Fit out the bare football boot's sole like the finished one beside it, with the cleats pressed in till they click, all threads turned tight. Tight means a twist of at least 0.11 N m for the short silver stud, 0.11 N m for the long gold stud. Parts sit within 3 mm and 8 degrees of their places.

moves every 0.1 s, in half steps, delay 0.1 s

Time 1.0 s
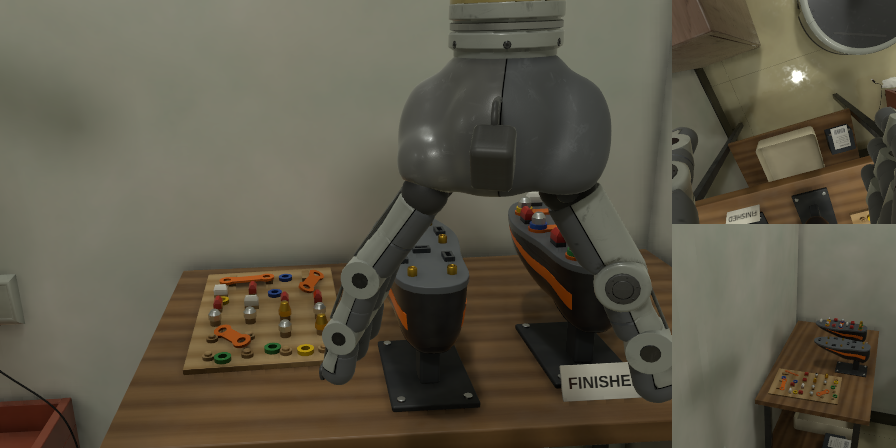C518 R523550341500600500405500532152t500408676i530590678m500590678r470590678e474400308

hold
Ri500503499r500503499
Ri500513494r500513494
Ri500520490r500520490
Ri500528483r500528483
Ri500521485r500521485
Ri500511491r500511491
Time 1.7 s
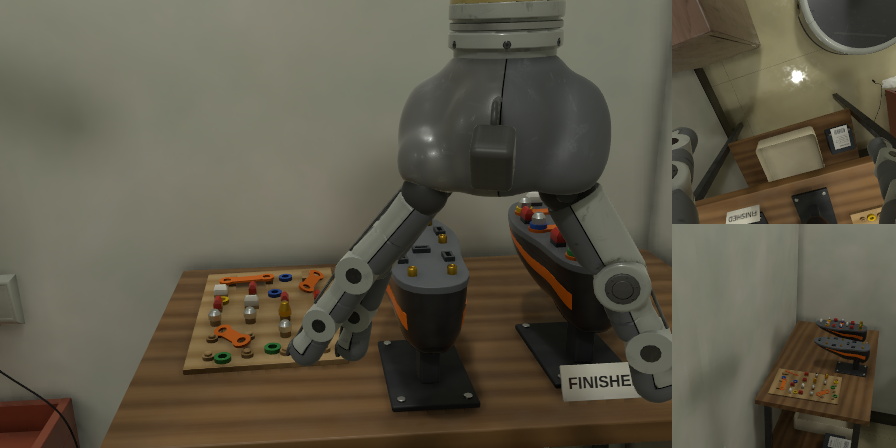C518 R523550341500600500405500532152t500407676i530619662m500590678r470619662e474400308

Ri500505496r500505496
hold
Rt500501500i500507494m500499500r500507494
R500486500t500509500m500491500
R500466500t500512500m500488500
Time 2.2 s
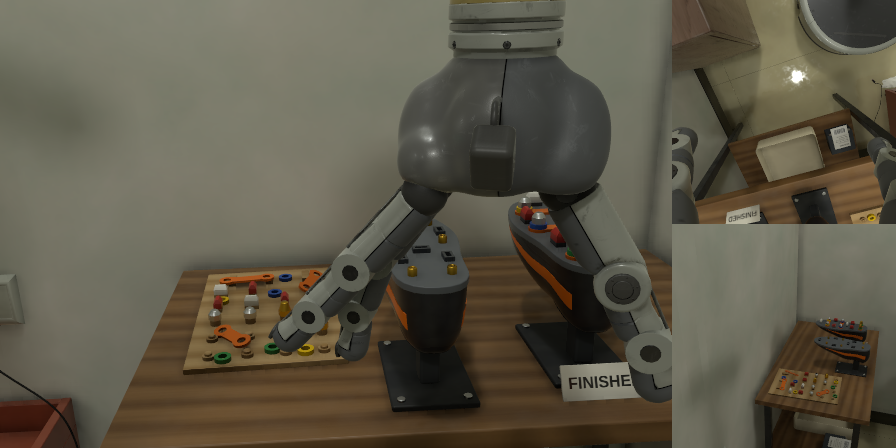C518 R523548341500600500405500532148t500413677i530624658m500584679r470624658e474400308

R495440504500502500500t500511499m500489499
R487416510500504500500t500509499m500490499
R464418532500512500500t500507500m500489500
R433440561500522500500t500507500m500488500
R413460580498528501500t500507500m500488500
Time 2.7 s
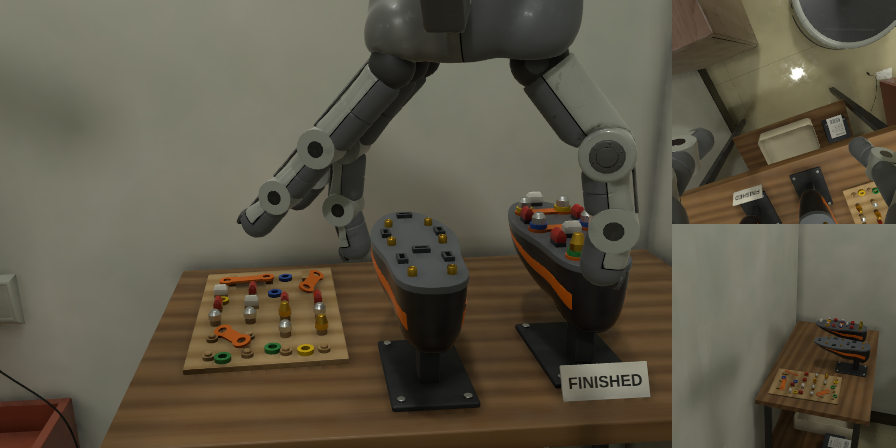C518 R514530348501600501409500541120t500425676i530625657m500568678r470625657e459390306

R407470585498528501500t500507500m500488500
R406472584501528502500t500508500m500488500
R408472583501530502500t500508500m500488500
R408474583501530502500t500509499m500488497
R408474583501530502500t500509500m500488492
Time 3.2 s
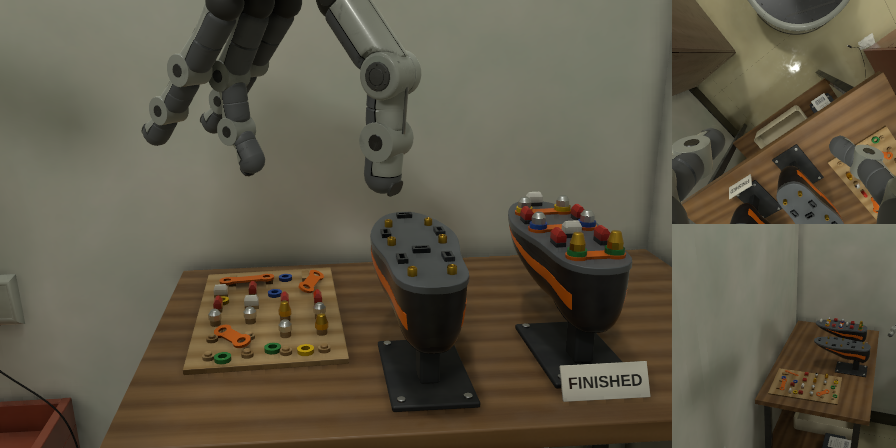C518 R489522371501600500424501565091t500435676i530625657m500549677r470625657e445386313

R406474584501530502500t500510500m500487486
R406472584501530502500t500510500m500488485
R408472583501530502500t500510500m500489490
R408474583500530500500t500509498m500490496
R408474583500528500500t500512490m500490499
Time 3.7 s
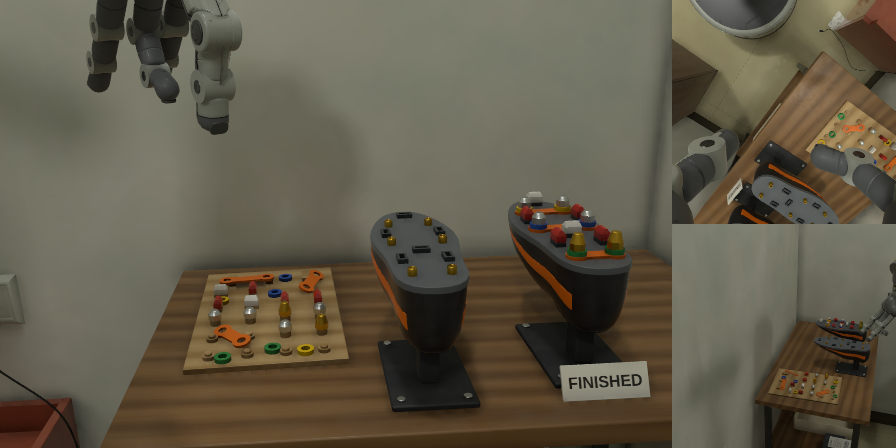C518 R460514396501600499448501586054t500451675i530625657m500528660r470625657e436386320

R409474585501528502500t500512487m500495500
R409474585501530502500t500511485m500495500
R408474583501530502500t500511489m500496500
R412474579503528501500t500509494m500497500
R422476570502524499500t500507498
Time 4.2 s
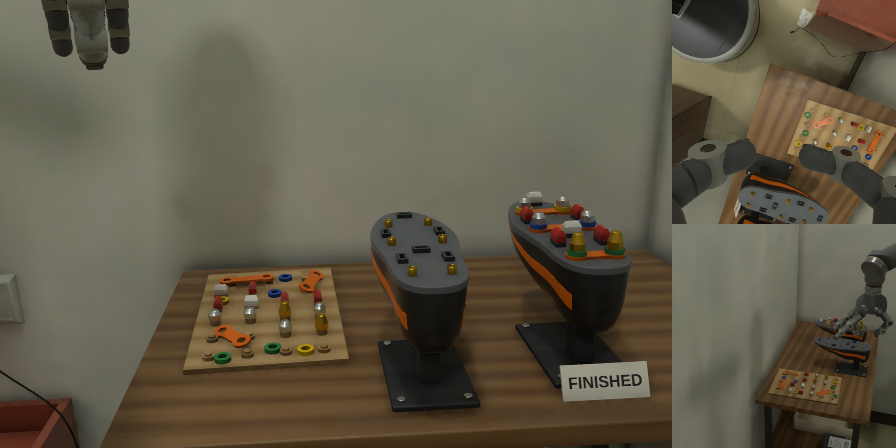C518 R435507419500600500474501597029t500469657i530625657m500521660r470625657e431389331

R439482554500520500500t500505501
R459488536501514502500t500507501
R479494521t500503500i500499500m500497499
Rt500506498i500497503m500490496r500497503
Rt500501499i500500499m500498499r500499500
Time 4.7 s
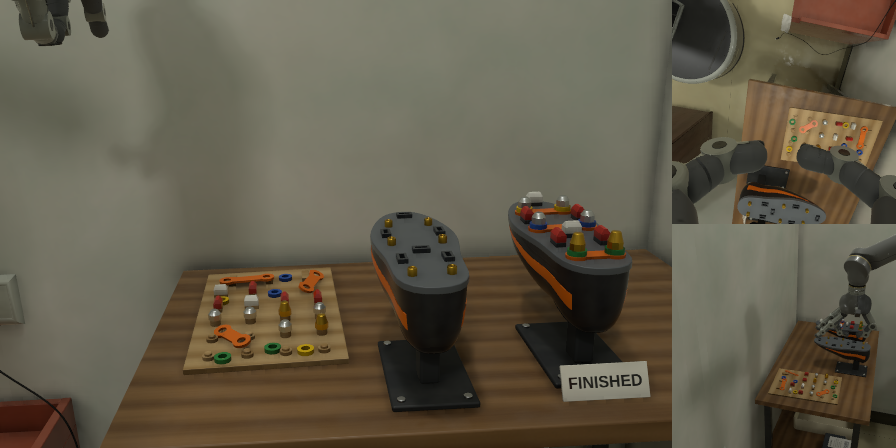C518 R427504426500600500482500598020t500475657i530623658m500518659r470624657e428392337

Rt500505498i500496503m500495497r500497502
R500498500t500501501i500502498m500506502r500502498
R500504500m500505502
R500516500e502518499
R500534500e504536498
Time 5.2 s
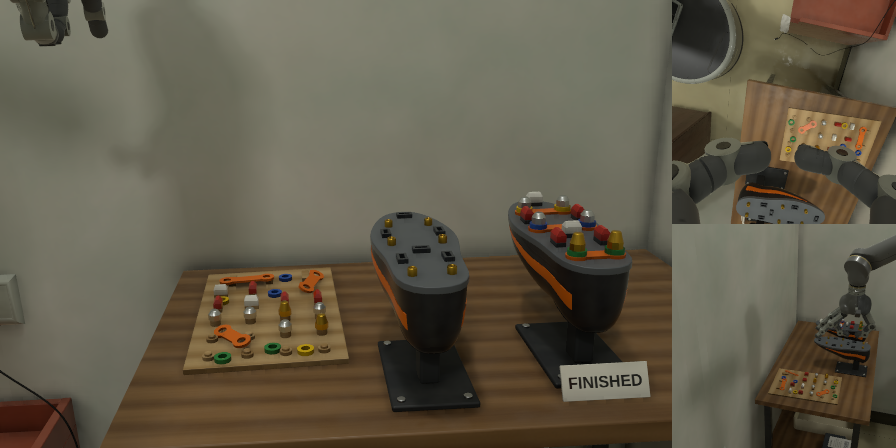C518 R427506426500600500482500598020t500477658i530624657m500520660r470624657e429394337

R500546500e502544499
R500552500e501544502
R500548500e501542502
R502542499e500540500
R502538499e499538498
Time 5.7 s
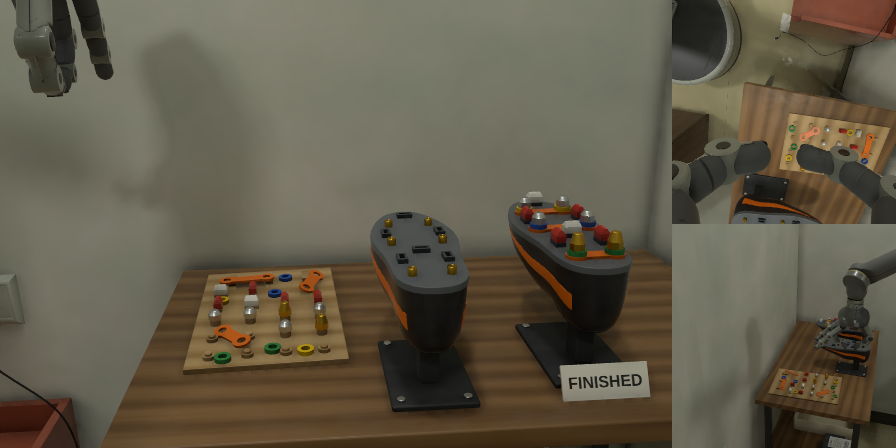C518 R427519426500600500482500598020t500477658i530624657m500521660r470625657e429406338

R500536500e499538498
R500530500e498538496
R500520500e499530494
hold
hold
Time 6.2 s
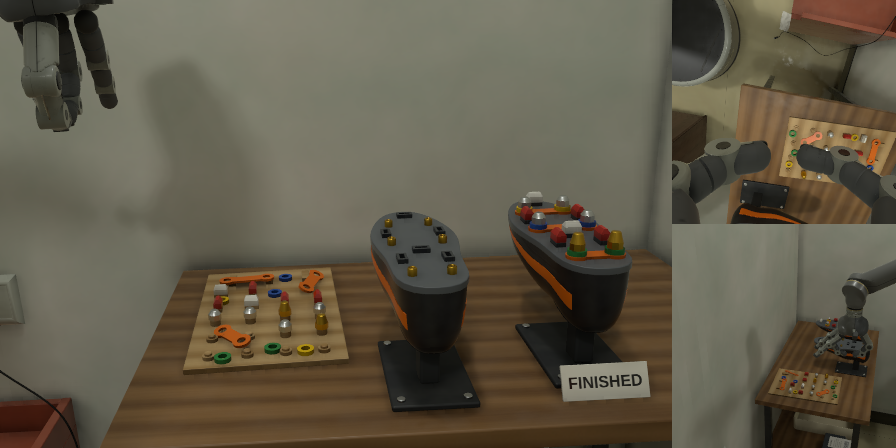C518 R427526426500600500482500598020t500477658i530624657m500521660r470625657e429414337

R500500500
hold
hold
B503500499
B513500496
